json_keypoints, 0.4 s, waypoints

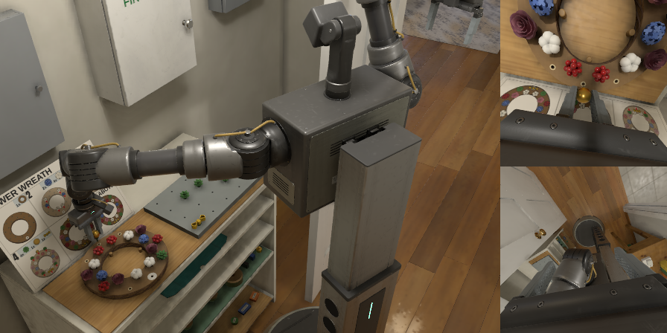R 30 -372 1486, 2 11 -99, -100 -7 -3, 110. L 460 603 920, 0 0 -100, -37 93 0, 25. Base. Camera -736 764 2031, 67 -42 -62, -55 -83 -3
{"right": {"points": [27.9, -384.5, 1605.6, 94.9, -367.3, 1488.0, -34.7, -376.1, 1484.6]}, "left": {"points": [460.1, 603.1, 1040.5, 451.4, 624.3, 920.5, 468.2, 582.1, 920.4]}, "base": [0.0, 0.0, 0.000]}

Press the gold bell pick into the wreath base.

{"right": {"points": [27.5, -385.1, 1605.5, 94.5, -367.8, 1487.8, -35.2, -376.7, 1484.5]}, "left": {"points": [459.4, 601.9, 1037.0, 455.8, 611.6, 917.0, 463.3, 592.8, 916.9]}, "base": [-0.1, 0.0, 0.000]}
